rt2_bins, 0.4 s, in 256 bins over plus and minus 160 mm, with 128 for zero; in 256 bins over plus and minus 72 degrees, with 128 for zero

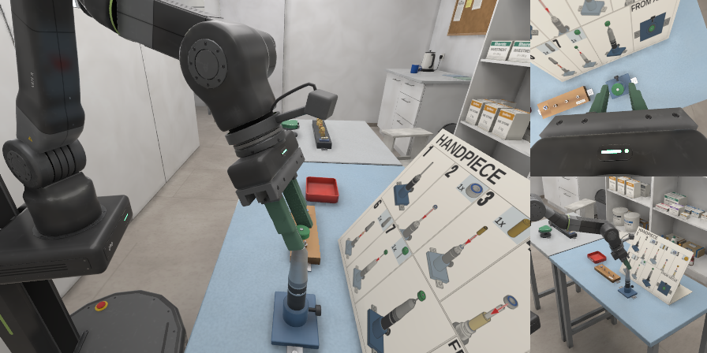R 572 -388 1031, 37 -21 -90, -51 -86 0, 36. Camera 486 -666 1254, 13 88 -45, 99 -15 0

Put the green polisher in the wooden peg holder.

0 128 128 130 128 128 128 255
